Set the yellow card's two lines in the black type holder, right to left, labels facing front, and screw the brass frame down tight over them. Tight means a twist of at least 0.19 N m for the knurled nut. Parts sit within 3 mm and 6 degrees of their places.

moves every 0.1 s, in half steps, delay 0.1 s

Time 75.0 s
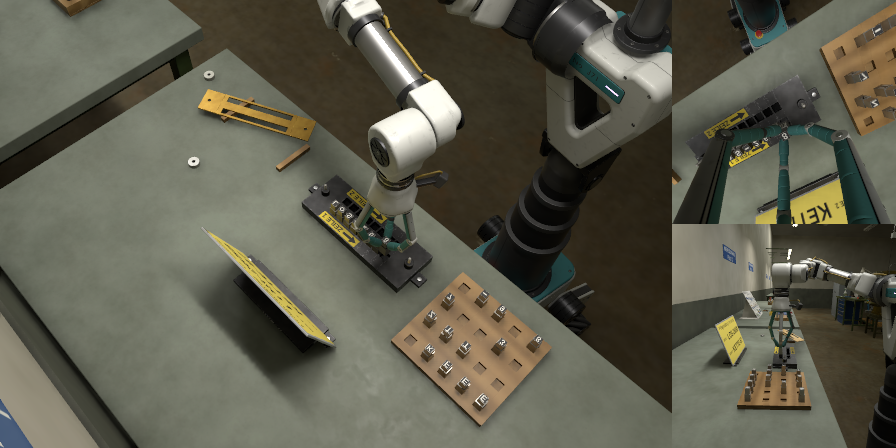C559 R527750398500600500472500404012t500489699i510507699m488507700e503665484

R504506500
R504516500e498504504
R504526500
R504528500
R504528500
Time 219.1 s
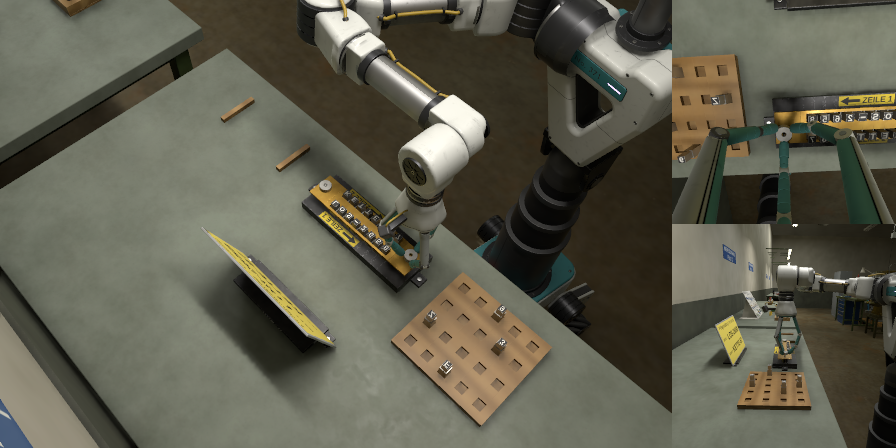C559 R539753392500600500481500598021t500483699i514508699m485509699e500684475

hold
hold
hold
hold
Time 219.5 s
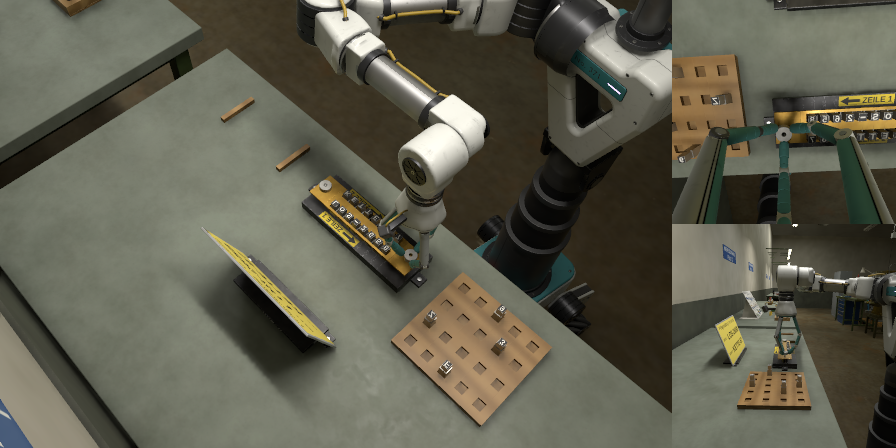C559 R539753392500600500481500598021t500483699i514508699m485509699e500684475

R503504499
R502510501
R502516501
R502516501t500507498i491494497
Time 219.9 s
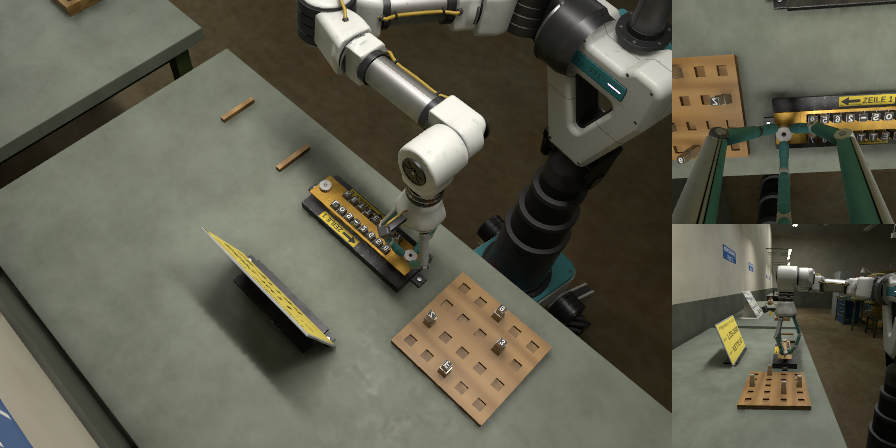C559 R539754392500600500481500598021t500483699i514508699m485509699e500685475

R504512500
hold
hold
R503500499502544501500t500508497i489494496m513493495
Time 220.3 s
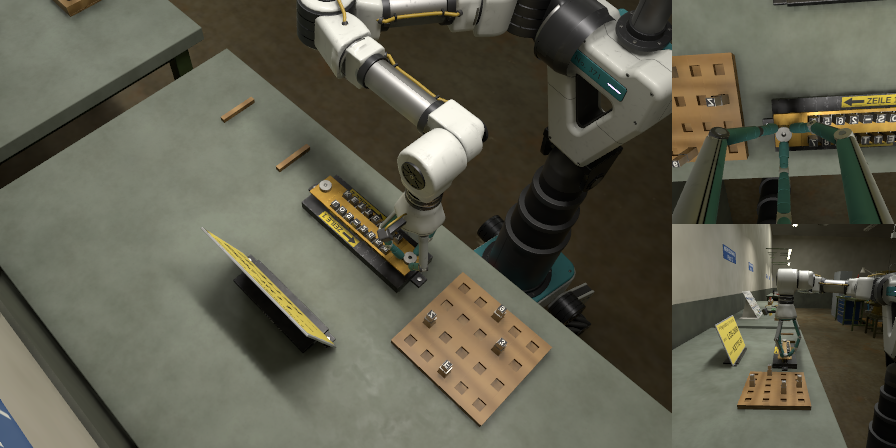C559 R539756392500600500481500598021t500483699i514508699m485508699e500686475

R503500499502588501500t500509497i487494496m514493495e499494502
R503500499500626500500m514492495
R502500501500640500500i486495495
R502500501500642500500i485495495m513491495e500494504
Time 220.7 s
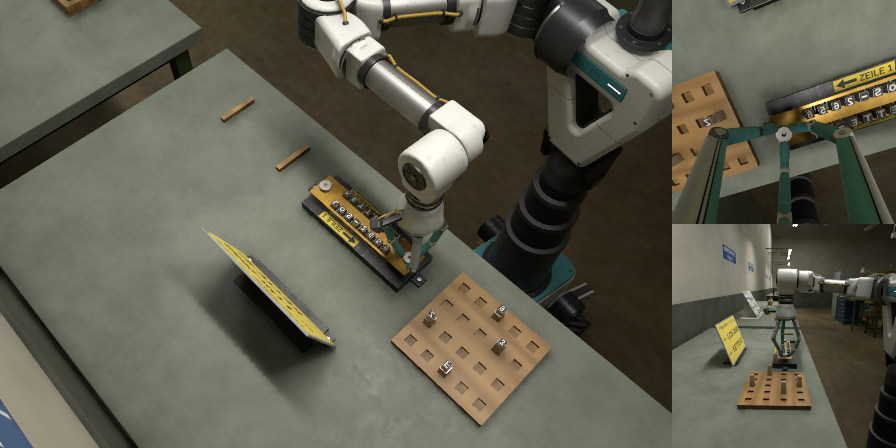C559 R539756392500600500518500598021t500484698i515507699m486509699e500685474

R502500501500642500500
R503500499500642500500e500488504
R503500499500644500500
R503500499500644500500
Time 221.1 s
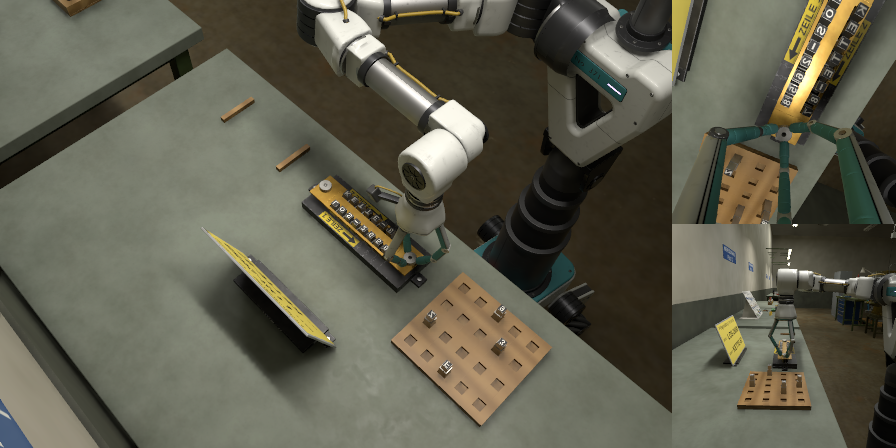C559 R539756392500600500584500555020t500483698i515507699m486509699e500684475

R503500499500644500500
R502500501500642500500e501492503
R502500501500642500500
R502500501500642500500
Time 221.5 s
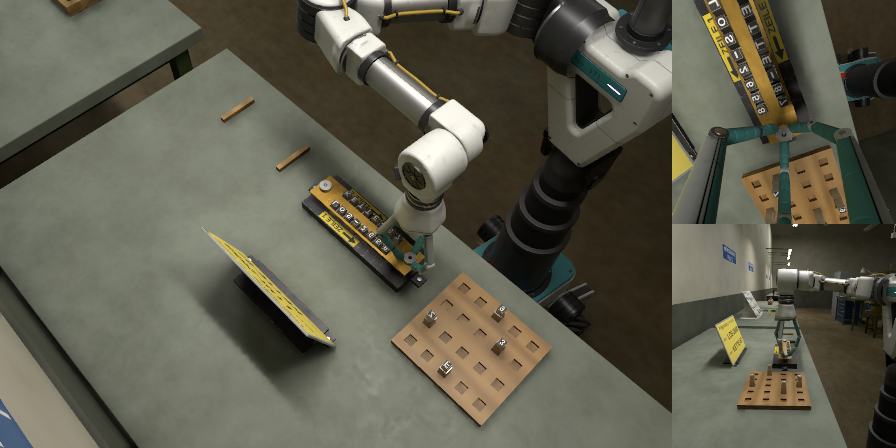C559 R539756392500600500597500477020t500484698i515508699m486509699e500682475

R503500499500644500500i485495495m513490495e501490503
R503500499500644500500
R503500499500644500500
R502500501500642500500e502492501
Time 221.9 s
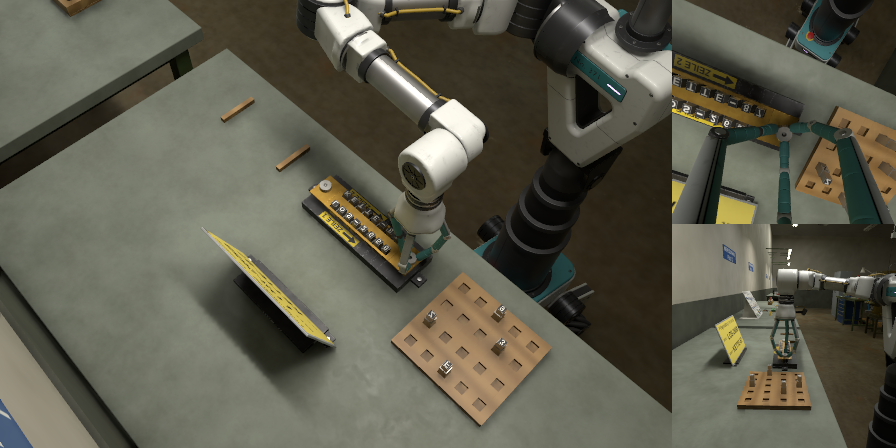C559 R539756392500600500550500414020t500484698i515508699m486509699e501680475

R500500500500642500500
R502500501500642500500e502488501
R503500499500644500500
R502500501500644500500
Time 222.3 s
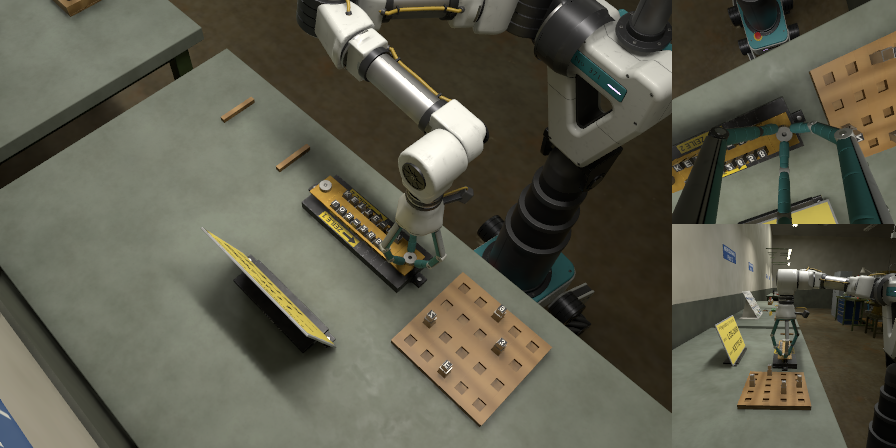C559 R539756392500600500463500407020t500484698i515508699m486509699e501678475

R502500501500644500500e502486505
R502500501500642500500
R502500501500642500500
R503502499500642500500e501490503
